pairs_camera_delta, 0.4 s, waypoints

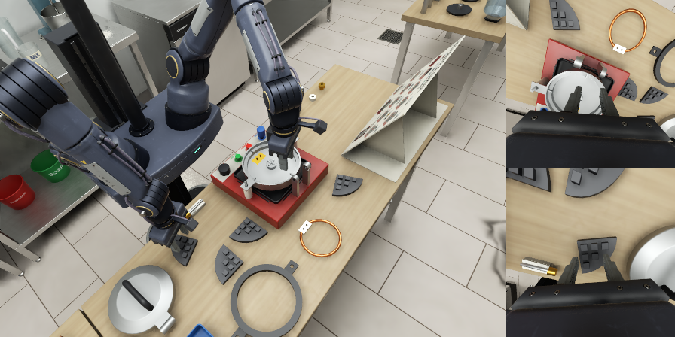R -209 203 908, 13 61 78, -32 77 -55, 46. L 92 -23 867, 12 61 78, -40 75 -53, 34. Base. Camera 1692, -12 -61 -78

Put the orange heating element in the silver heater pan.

R: position x=+0 y=+0 z=+0 | L: position x=+65 y=+77 z=-29 rotation rx=-2.9 ry=-14.4 rz=-18.3 grip=-15 | base forward=+0 left=+0 turn_left=+0.0
